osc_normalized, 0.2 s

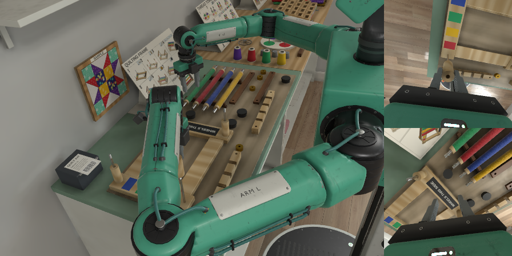R 643 -242 1012, 0 0 -100, -55 -83 0, 50. L 510 194 1039, 0 0 -100, -7 -100 0, 29. Base. Camera 159 780 1677, 35 -71 -61, -92 -37 -10

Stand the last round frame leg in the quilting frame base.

[0.000, 0.000, 0.000, 0.000, 0.000, 0.000, 0.09, 0.000, 0.001, -0.068, 0.000, 0.000, 0.000, 1.00, 0.000, 0.000, 0.000]
